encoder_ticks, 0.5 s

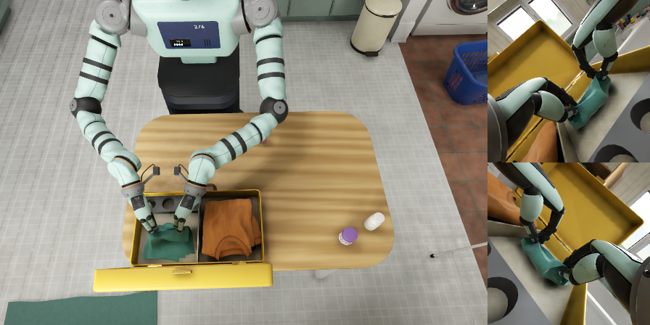R joints 56 34 -37 82 37 -48 48, 696 -108 53, 39 19 -90, 86 27 43, 0, tips 16 35 103, 18 47 105, 8 46 105. L joints 70 22 -55 70 25 -51 72, 697 -26 53, 41 -19 -89, -85 27 -45, 0, tips 14 -35 103, 18 -46 106, 4 -44 104. Torso joints 192. Base. Camera 960 151 981, -46 1 -89, 2 100 1
2686,2439,1622,2978,2472,1501,2593,0,16,35,103,18,47,105,8,46,105,2847,2299,1425,2847,2335,1473,2862,0,14,-35,103,18,-46,106,4,-44,104,192,0,0,2048

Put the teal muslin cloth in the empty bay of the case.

2667,2448,1612,3000,2520,1462,2601,0,19,68,82,16,22,92,4,34,98,2828,2304,1423,2877,2401,1428,2857,0,18,-69,81,16,-20,91,4,-34,98,192,0,0,2048
